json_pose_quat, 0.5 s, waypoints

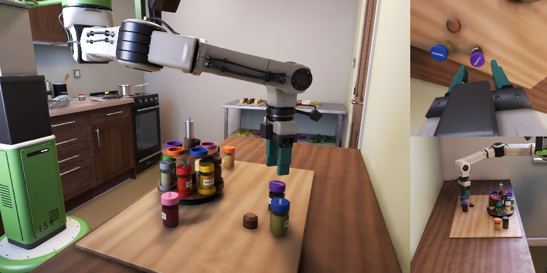R 916 7 140, 0 0 -100, -57 82 0, 56. Base. Camera 1016 -684 386, -39 89 -24, 92 40 -1
{"arm": {"position": [0.916, 0.007, 0.140], "rotation": [0.001, 0.300, -0.954, -0.002], "gripper": 0.056}, "base": [0.000, 0.000, 0.000]}

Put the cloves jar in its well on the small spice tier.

{"arm": {"position": [0.919, 0.005, 0.054], "rotation": [0.000, 0.294, -0.956, -0.002]}}
